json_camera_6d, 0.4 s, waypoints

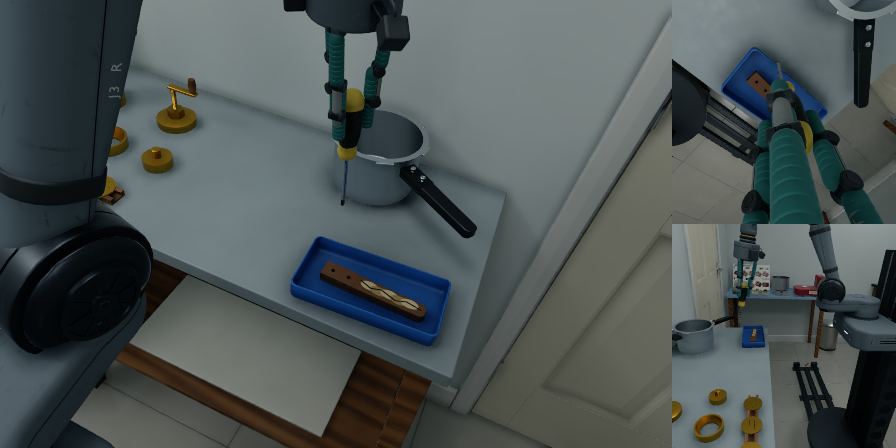R 14 -132 619, -3 64 77, 43 -69 59, 33. Base. Camera 592, 10 -71 -69
{"arm": {"position": [0.014, -0.132, 0.619], "rotation": [-0.904, -0.344, 0.253, 0.426, -0.690, 0.586], "gripper": 0.033}, "base": [0.000, 0.000, 0.000]}

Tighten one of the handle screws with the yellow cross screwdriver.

{"arm": {"position": [0.116, -0.163, 0.618], "rotation": [-0.999, -0.018, 0.039, 0.037, -0.813, 0.580], "gripper": 0.000}, "base": [0.000, 0.000, 0.000]}
